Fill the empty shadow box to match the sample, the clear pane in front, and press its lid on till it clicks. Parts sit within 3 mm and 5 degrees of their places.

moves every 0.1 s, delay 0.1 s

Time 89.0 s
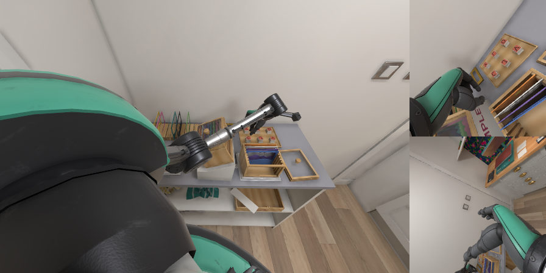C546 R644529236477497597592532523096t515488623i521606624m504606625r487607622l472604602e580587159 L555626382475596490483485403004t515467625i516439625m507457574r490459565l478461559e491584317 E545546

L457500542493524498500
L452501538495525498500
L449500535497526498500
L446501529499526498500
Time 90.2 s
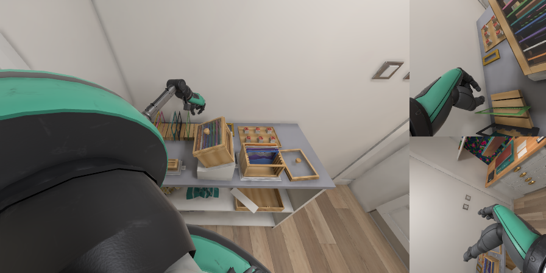C546 R644529236477497597592532523096t515488623i521606624m504606625r487607622l472604602e580587159 L486626414486595527405496468004t515467625i516439625m507457574r490460566l478461559e438581320 E545546

L441504499515518495500
L451509499512516496500
L464515499508512497500
L480516500504506498500
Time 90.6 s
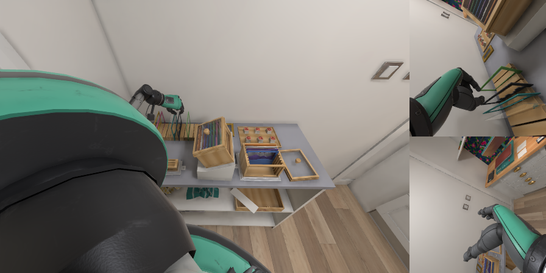C546 R644529236477497597592532523096t515488623i521606624m504606625r487607622l472604602e580587159 L462627415505587549400508495004t515467625i516439625m507457574r490460566l478461559e428583311 E545546

L493515501
L499510500
L501506499500500501500
hold
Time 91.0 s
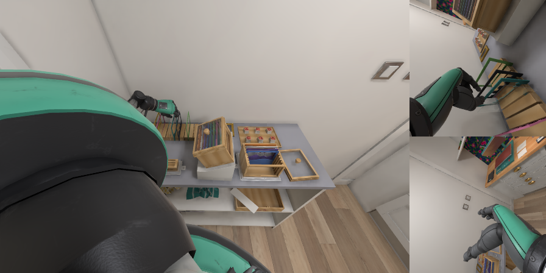C546 R644529236477497597592532523096t515488623i521606624m504606625r487607622l472604602e580587159 L457633415509585551401510501004t515467625i516439625m507457574r490460566l478461559e429583311 E545546

hold
hold
hold
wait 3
L501499500
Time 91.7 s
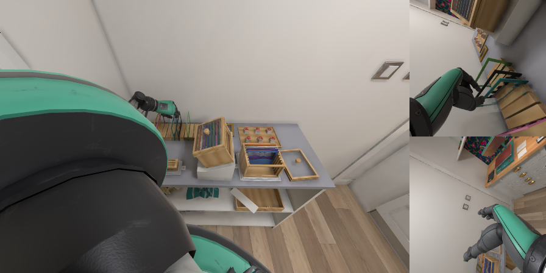C546 R644529236477497597592532523096t515488623i521606624m504606625r487607622l472604602e580587159 L457634415509585552400510501004t515467625i516439625m507457574r490460566l478461559e429584311 E545546

hold
hold
hold
L500504503500500499500
L499507505
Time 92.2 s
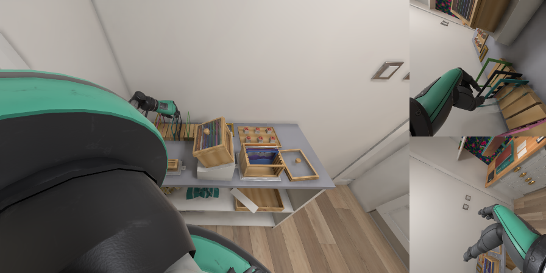C546 R644529236477497597592532523096t515488623i521606624m504606625r487607622l472604602e580587159 L458634415509585552400510501004t515467625i516439625m507457574r490460566l478461559e429584311 E545546

L499507504
L500507502
L500507500
L500506499
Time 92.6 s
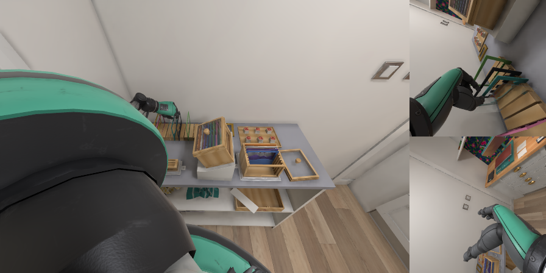C546 R644529236477497597592532523096t515488623i521606624m504606625r487607622l472604602e580587159 L458637416510585552401511501004t515467625i516439625m507457574r490460566l478461559e431583314 E545546

hold
L500501500
hold
hold
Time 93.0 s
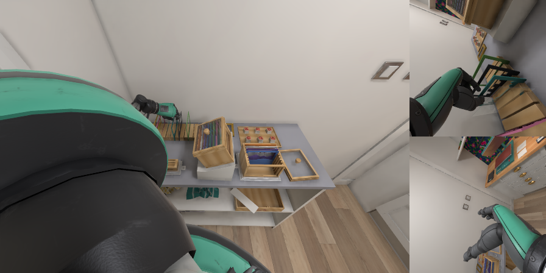C546 R644529236477497597592532523096t515488623i521606624m504606625r487607622l472604602e580587159 L458639416510585552401511501004t515467625i516439625m507457574r490460566l478461559e432584314 E545546

Lt500496500i500502501
Lt499494500i500504501
Lt500494500i501505500
Lt500494500i501508500
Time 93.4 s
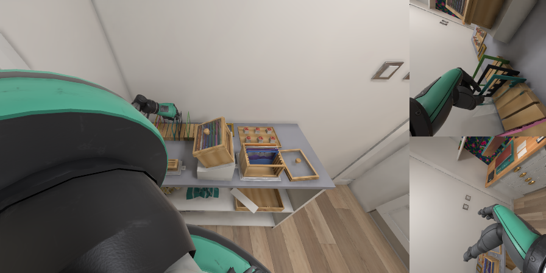C546 R644529236477497597592532523096t515488623i521606624m504606625r487607622l472604602e580587159 L458639416510585552401511501000t515464625i515440626m507457574r490460566l478461559e432584314 E545546

L500498500t500495499i501507499
L500491500t500496499i500504499
L500482500t501493497i501506497m500500498r500500498l501500498
L500474500m500500497r500500497
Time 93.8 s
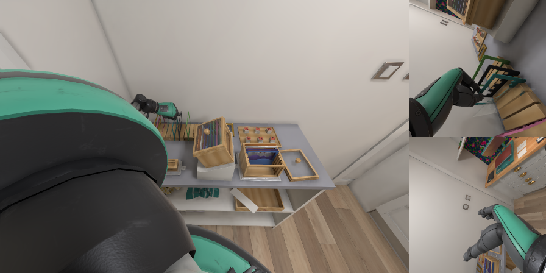C546 R644529236477497597592532523096t515488623i521606624m504606625r487607622l472604602e580587159 L458637416510585551401511501000t515460625i516446626m507457574r490460566l478461559e431584313 E545546

L500468499t500493498i501506498m500500497r500500497l501500497
L500458499m500500497r500500497
L502452499m500500497r500500497l500500498
L515455498500495499500
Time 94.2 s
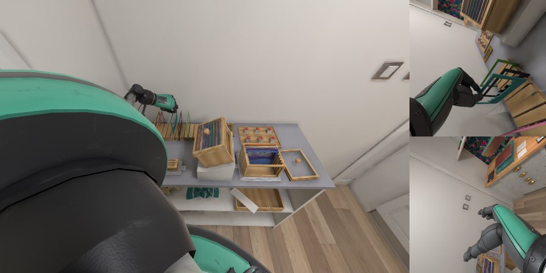C546 R644529236477497597592532523096t515488623i521606624m504606625r487607622l472604602e580587159 L458623416509585552401510501000t515459624i516446626m507457570r490460562l479460556e427581312 E545546

L531464497500488499500t501494498i501507498m500500498r500499498l500499498
L548481496501481499500
L560494494502476499500
L565499493503474498500
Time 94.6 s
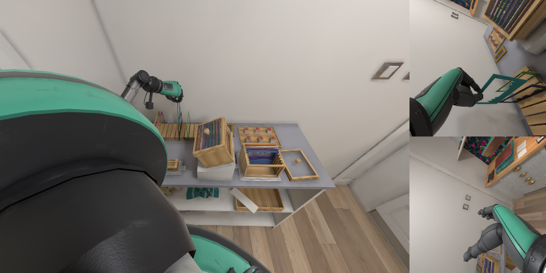C546 R644529236477497597592532523096t515488623i521606624m504606625r487607622l472604602e580587159 L470608415501585553402511484000t515459624i516446626m507457567r490459560l478460554e425582310 E545546

L567499493503475497500e537524500
L566499493503476497500e553527502
L566499493502477498500
L565498490501479499500
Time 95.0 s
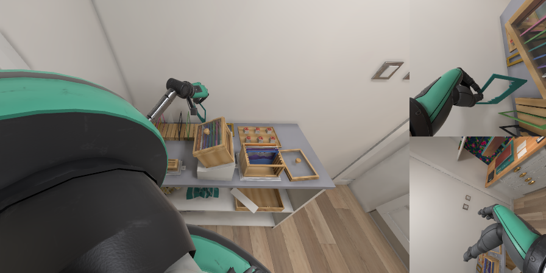C546 R644529236477497597592532523096t515488623i521606624m504606625r487607622l472604602e580587159 L497608412483583552415514449000t515459624i516446626m507457567r490459560l478459554e439591309 E545546

L565497488501482499500
L564496485501485500500
L563496483500488500500
L561496480499490500500
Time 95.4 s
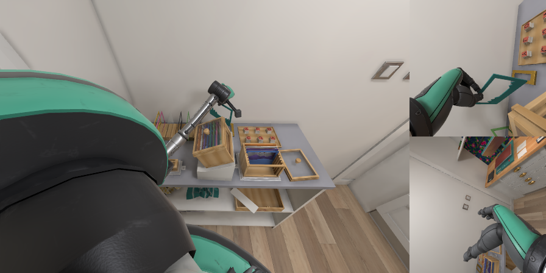C546 R644529236477497597592532523096t515488623i521606624m504606625r487607622l472604602e580587159 L524607407470583547432516428000t515459624i516446626m507457567r490459560l478459554e466595310 E545546

L560496476498491500500e544487505
L556496469498490500500e535483509
L550498463499486499500e530481510
L541501454499482499500e528480509
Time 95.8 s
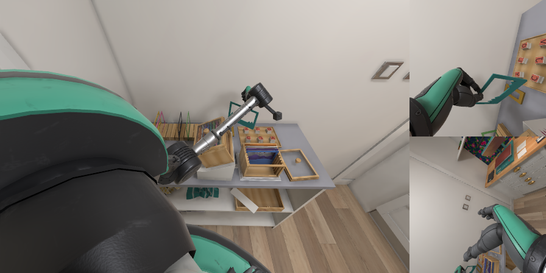C546 R644529236477497597592532523096t515488623i521606624m504606625r487607622l472604602e580587159 L550605396463584540444514418000t515459624i516446626m507457567r490459560l478459554e486590312 E545546

L531503448499479499500e531483500
L521503445499476499500e535489487
L515504444498476499500
L512505450498478500500
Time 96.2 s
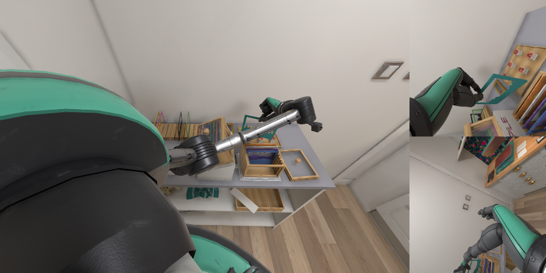C546 R644529236477497597592532523096t515488623i521606624m504606625r487607622l472604602e580587159 L564606374454585527472515405000t515459624i516446626m507457567r490459560l478459554e499584311 E545546

L509504459499482500500e524489488
L506507473499488500500e513490497
L502510486498493500500e506493501
L500508494498497500500
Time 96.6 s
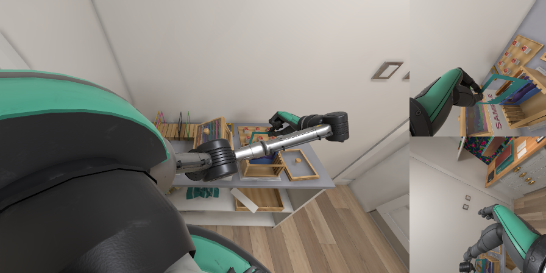C546 R644529236477497597592532523096t515488623i521606624m504606625r487607622l472604602e580587159 L568608356449585514498515401000t515459624i516446626m507457567r490459560l478459554e509580306 E545546

hold
hold
hold
hold
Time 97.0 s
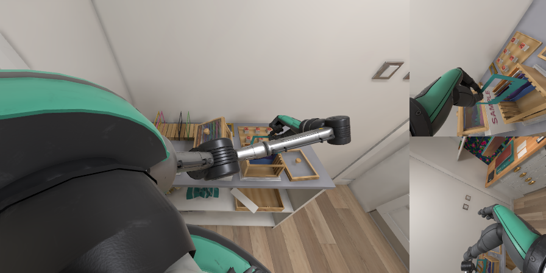C546 R644529236477497597592532523096t515488623i521606624m504606625r487607622l472604602e580587159 L568610354449585512501514401000t515459624i516446626m507457567r490459560l478459554e510579306 E545546

Lm500499499r500499499l501501500
hold
hold
Ll501501500
L500500500
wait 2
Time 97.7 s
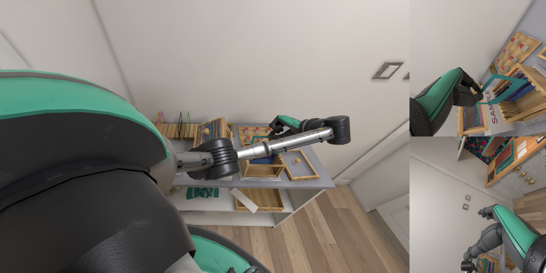C546 R644529236477497597592532523096t515488623i521606624m504606625r487607622l472604602e580587159 L568610354449585511501514401000t515459624i516446626m507456566r490458559l479461554e510579306 E545546

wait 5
L499503499500499500500
L499506498501499501500e499499502
L499506498e499498504
L499505500e499499503
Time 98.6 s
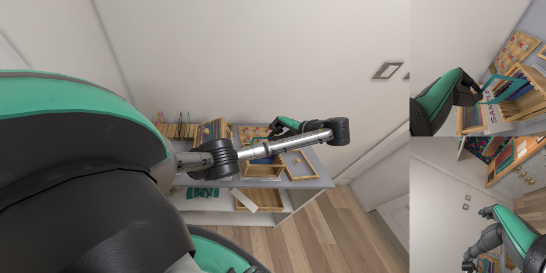C546 R644529236477497597592532523096t515488623i521606624m504606625r487607622l472604602e580587159 L568611354448585511501514401000t515459624i516446626m507456566r490458559l479461554e510579306 E545546

L500505500e500500501
L500505500
L500505500
L500505499
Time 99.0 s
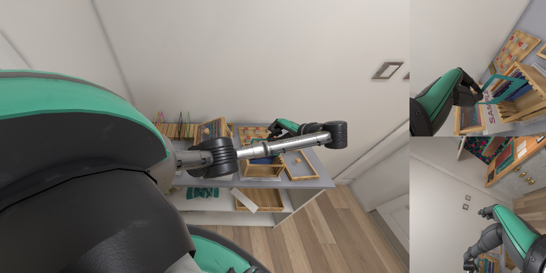C546 R644529236477497597592532523096t515488623i521606624m504606625r487607622l472604602e580587159 L568613354448585512502515401000t515459624i516446626m507456566r490458559l479461554e509579307 E545546

L500503499
L499501500
hold
L500500500
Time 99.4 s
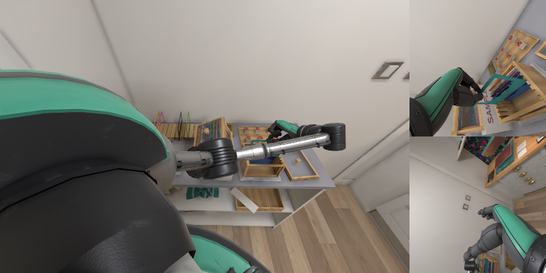C546 R644529236477497597592532523096t515488623i521606624m504606625r487607622l472604602e580586159 L568615354448585512501515401000t515459624i516446626m507456566r490458559l479461554e509579306 E545546

hold
hold
hold
L500507500e499499502
L499515500e499498503
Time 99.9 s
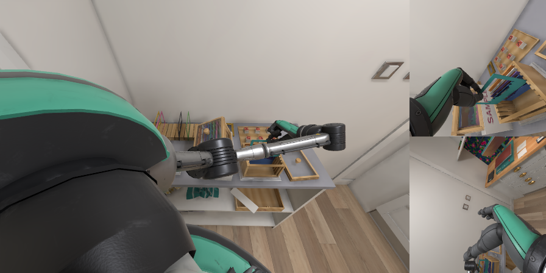C546 R644529236477497597592532523096t515488623i521606624m504606625r487607622l472604602e580587159 L568615354448585512502515401000t515459624i516446626m507456566r490458559l479461554e509579306 E545546

L499523500500499500500e500500499
L500528500e502500498
L500529499e502499499
L500526500e503498499
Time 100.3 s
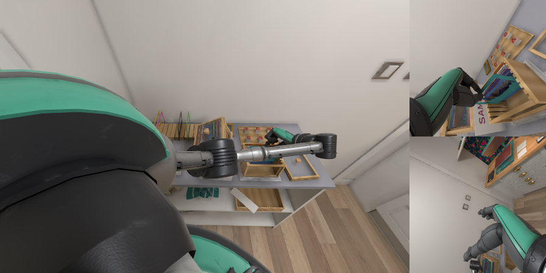C546 R644529236477497597592532523096t515488623i521606624m504606625r487607622l472604602e580587159 L567626354447584511502515401000t515459624i516446626m507456566r490458559l479461554e510579306 E545546

L500520500e503497498
L500515500e503498499
L500511500e502498499
L500510500e502499499
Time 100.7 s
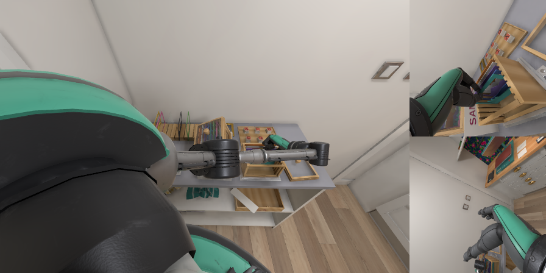C546 R644529236477497597592532523096t515488623i521606624m504606625r487607622l472604602e580586159 L567634354448584511502515401000t515459624i516446626m507456566r490458559l479461554e511578305 E545546

hold
L500501500
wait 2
L500500499t500497499i500503499
Lt500499500i500500501
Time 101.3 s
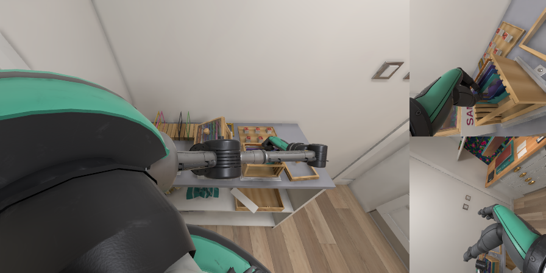C546 R644529236477497597592532523096t515488623i521606624m504606625r487607622l472604602e580587159 L567636354448585511502515401000t515459624i516446626m507456566r490458559l479461554e512577305 E545546

L500500498t500501500i500499500e499498503
Lt500502500i500499500e499497505
L499500498t500503500i500499499
L499499498t500504500i500498499
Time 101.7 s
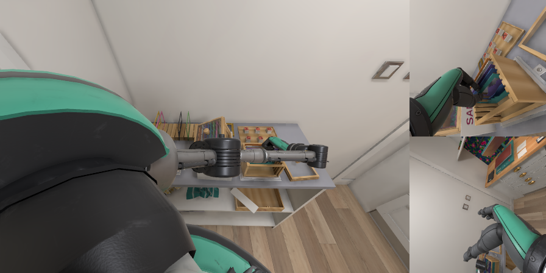C546 R644529236477497597592532523096t515488623i521606624m504606625r487607622l472604602e580586159 L567636353448585512502515401000t515460624i516443626m507456566r490458559l479461554e512577306 E545546

L500495498t500506500i499495499m500500502r500500502l500500502
L500490498m500499503r500500503
L500483499i499497499m500499504r500500504
L499477500i500499500m500500502l500500502
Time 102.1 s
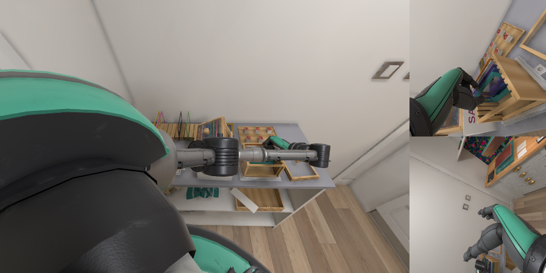C546 R644528236477497597592532523096t515488623i521606624m504606625r487607622l472604602e580586159 L567633352448585511502515401004t515466624i515438625m507455569r490459561l479461556e511577307 E545546

L499472501i500501500m499500502
L500469501m499500502r500500502l500500502
L500473500i500502500l500500502
L500480500m500500502
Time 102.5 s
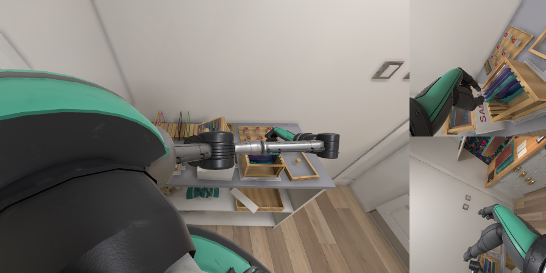C546 R644528236477497597592532523096t515488623i521606624m504606625r487607622l472604602e580586159 L568621352448585512502515401004t515466624i515439625m506455572r490459564l479461558e508576311 E545546

L500490500r500501501l500500501
L500497500m500501501
Lm500501501r500501501
hold
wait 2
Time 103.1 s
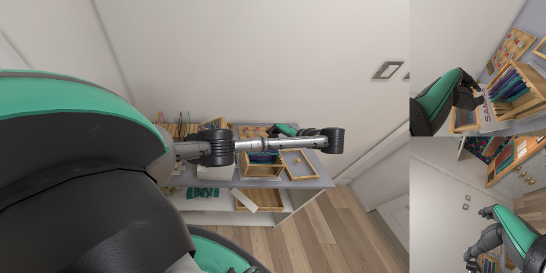C546 R644528236477497597592532523096t515488623i521606624m504606625r487607622l472604602e580586159 L567617352448585511502515401003t515466624i516440625m506456574r490460566l478461559e508575312 E545546

L499500501499500500500
L497500504496501500500
L493501509491501501500
L489502516485502501500
L484502523481504500500e488499512
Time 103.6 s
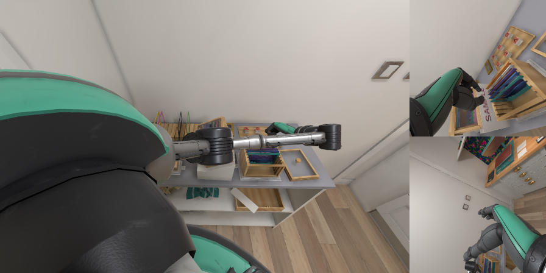C546 R644529236477497597592532523096t515488623i521606624m504606625r487607622l472604602e580586159 L566618354447585506502508400003t515466624i516440625m506456574r490460566l478461559e507575314 E545546

L480500529477507498500e483500513
L476496534475510495500e480500516
L473491539475512491500e477499518
L471487542477513487500e474498519
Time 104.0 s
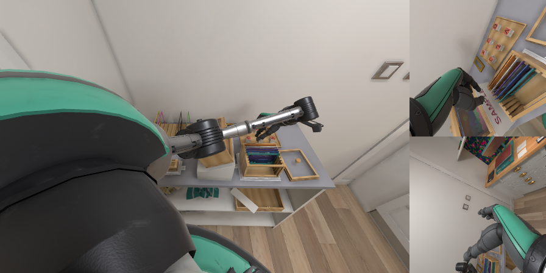C546 R644529236477497597592532523096t515488623i521606624m504606625r487607622l472604602e580587159 L558618365449584482491475404003t515466624i516440625m506456574r490460566l478461559e500574320 E545546

L468481546482515483500e472497519
L465476548487516481500e471496517
L463472548493516480500e472495515
L463470545498514479500e473496512
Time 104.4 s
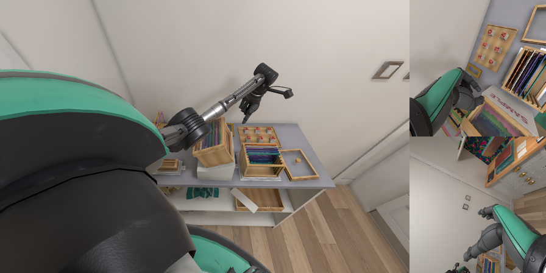C546 R644529236477497597592532523096t515488623i521606624m504606625r487607622l472604602e580586159 L545610384464587467463454420003t515466624i516440625m506456574r490460566l478461559e489573328 E545546

L464470540502512481500e475497509
L467472534505510484500e478497508
L472477527506508488500e483497506
L480483519505505492500e488497504
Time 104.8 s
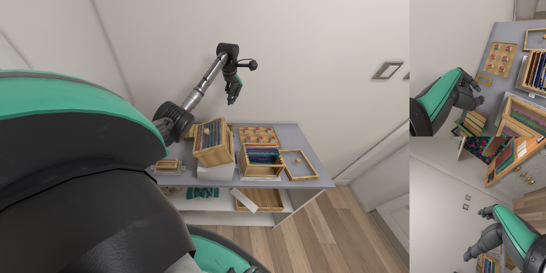C546 R644529236477497597592532523096t515488623i521606624m504606625r487607622l472604602e580587159 L530598402484595473437469429003t515466624i516440625m506456574r490460566l478461559e478571332 E545546

L489490510503503495500e494499502
hold
L500499500
hold
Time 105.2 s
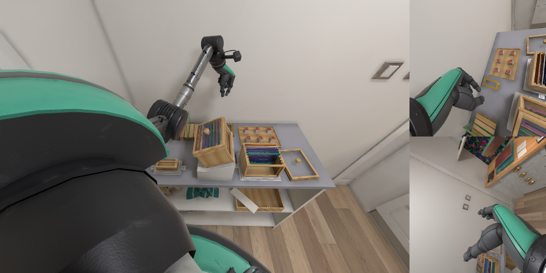C546 R644529236477497597592532523096t515488623i521606624m504606625r487607622l472604602e580587159 L525593408491597478430479431003t515466624i516440625m506456574r490460566l478461559e475570334 E545546

L500500500
hold
hold
L499500500
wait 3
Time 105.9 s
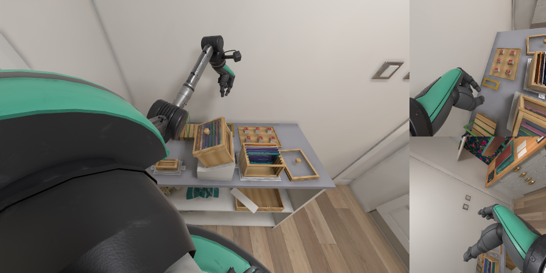C546 R644529236477497597592532523096t515488623i521606624m504606625r487607622l472604602e580587159 L525593408491597478431478431003t515466624i516440625m506456574r490460566l478461559e475570334 E545546

L499501500
L496506500501503500500
L490513500502508499500
L483521500502513497500
L477527501504516495500
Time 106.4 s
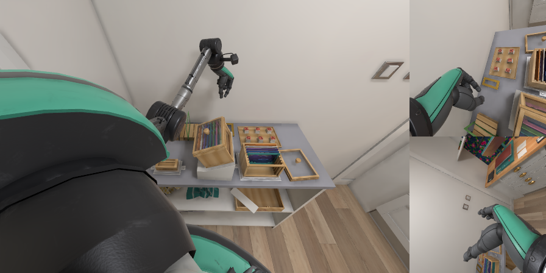C546 R644529236477497597592532523096t515488623i521606624m504606625r487607622l472604602e580587159 L523596408490598480427480435003t515466624i516440625m506456574r490460566l478461559e473572333 E545546

L471531502506519495500
L465532502509521494500
L461531503512521493500
L458527504515520494500
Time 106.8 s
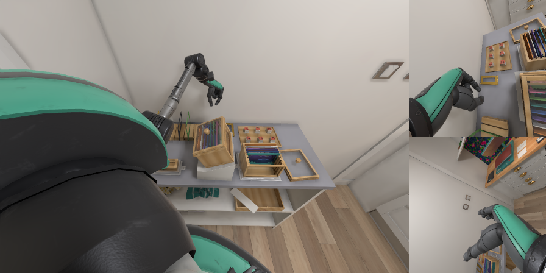C546 R644529236477497597592532523096t515488623i521606624m504606625r487607622l472604602e580587159 L511609409494599491410491457003t515466624i516440625m506456574r490460566l478461559e463578329 E545546

L457522505517518495500
L457516507518516496500e468507486
L459511507518514497500e469503488
L464506506517511498500e475502488
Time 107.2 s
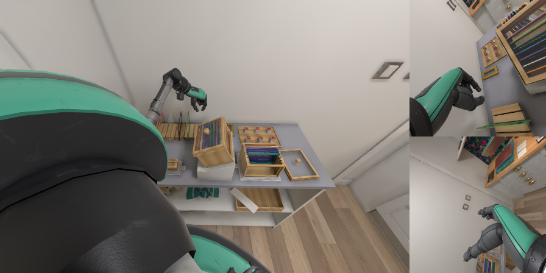C546 R644529236477497597592532523096t515488623i521606624m504606625r487607622l472604602e580587159 L493619412504599517402506483003t515466624i516440625m506456574r490460566l478461559e449583323 E545546

L471503506515508499500e481501490
L479501505511506500500e486500494
L488500503506504501500
L495500501
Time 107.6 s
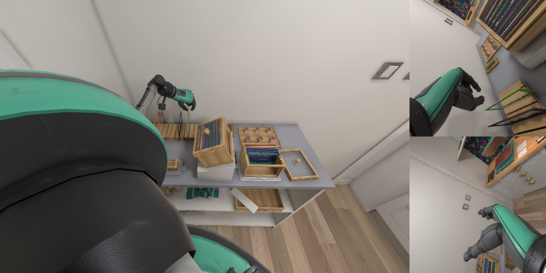C546 R644529236477497597592532523096t515488623i521606624m504606625r487607622l472604602e580587159 L480621416509592537401511498003t515466624i516440625m506456574r490460566l478461559e440584319 E545546

L499500500501500500500
hold
hold
L500507500
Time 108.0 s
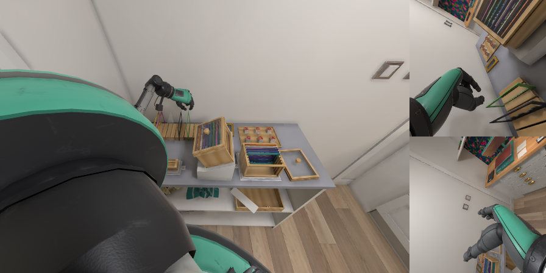C546 R644529236477497597592532523096t515488623i521606624m504606625r487607622l472604602e580586159 L478621416510591539401511500003t515466624i516440625m506456574r490460566l478461559e439584318 E545546

L500515500
L501521500
L501523499499500501500
L500519499
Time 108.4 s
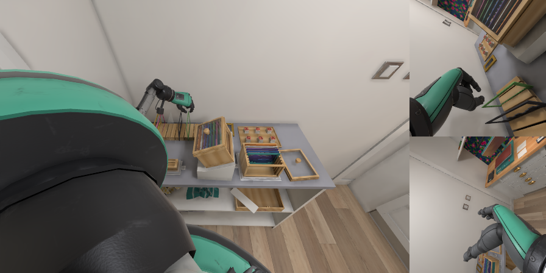C546 R644529236477497597592532523096t515488623i521606624m504606625r487607622l472604602e580587159 L479626416510592539401511500003t515466624i516440625m506456574r490460566l478461559e441585318 E545546

L500513500
L500507500
L500503500
L500501500
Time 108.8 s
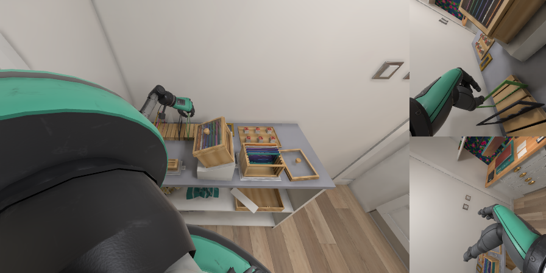C546 R644529236477497597592532523096t515488623i521606624m504606625r487607622l472604602e580586159 L479633416509592538400510499003t515466624i516440625m506456574r490460566l478461559e442585318 E545546

hold
hold
L498504501501500500500
L497508501
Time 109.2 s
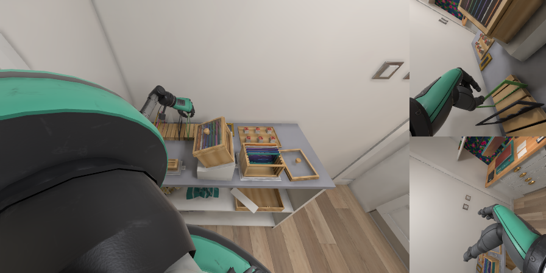C546 R644529236477497597592532523096t515488623i521606624m504606625r487607622l472604602e580587159 L478633416509592539400510499003t515466624i516440625m506456574r490460566l478461559e442585318 E545546

L498509500
L499508500
L500507500
L501506500
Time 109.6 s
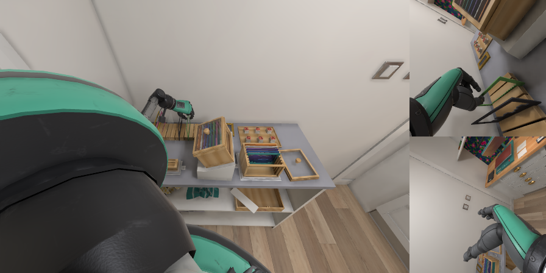C546 R644529236477497597592532523096t515488623i521606624m504606625r487607622l472604602e580586159 L478637416509592539400510500003t515466624i516440625m506456574r490460566l478461559e443585318 E545546

L501504500
L500501500
hold
hold
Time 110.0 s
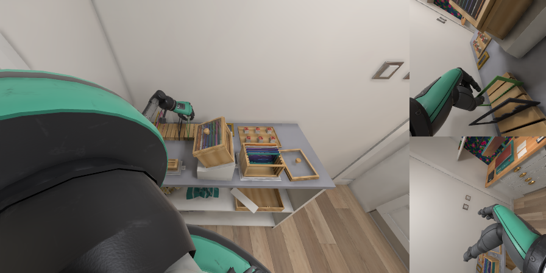C546 R644529236477497597592532523096t515488623i521606624m504606625r487607622l472604602e580586159 L478639416509592539400510500003t515466624i516440625m506456574r490460566l478461559e444585319 E545546

hold
Lt500497500i500502500
Lt500495500i500504500
Lt500495500i500504500
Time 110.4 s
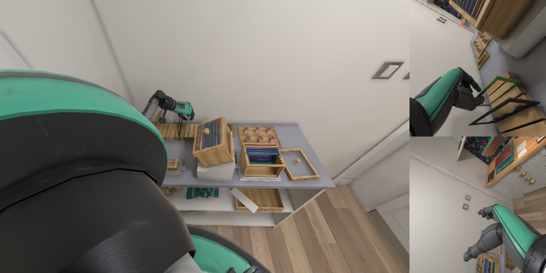C546 R644529236477497597592532523096t515488623i521606624m504606625r487607622l472604602e580586159 L478639416509592539400510500002t515465625i516441625m506456574r490460566l478461559e444585319 E545546

Lt500495500i500505500
Lt500495500i500505500
Lt500496500i501505500
Lt501496499i501503499
